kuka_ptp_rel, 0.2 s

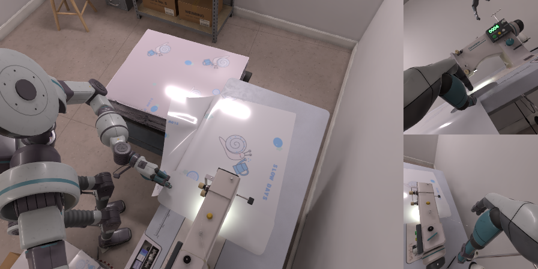R joints 15 77 70 111 89 -108 10, 442 -626 498, 1 0 -100, 100 0 1, 119, tips 21 -14 152, 30 130 154, 6 130 155. L joints 51 37 -76 132 -43 -37 69, 458 -153 38, 52 -56 -65, -43 48 -76, 6, tips 22 -39 153, 24 -76 155, 8 -55 93. Torso joints 387. Camera 486 -628 1303, 14 46 -88, 94 -34 -2

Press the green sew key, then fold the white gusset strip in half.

L: PTP_REL {A1 -0.02, A2 0.13, A3 0.14, A4 -0.10, A5 -0.02, A6 0.22, A7 0.15}
L: GRIP(0.9)
L: SET_thumb({thumb_x 0.1, thumb_y -2.4, thumb_z 0.0})
L: SET_index({index_x 0.3, index_y 2.5, index_z 0.1})
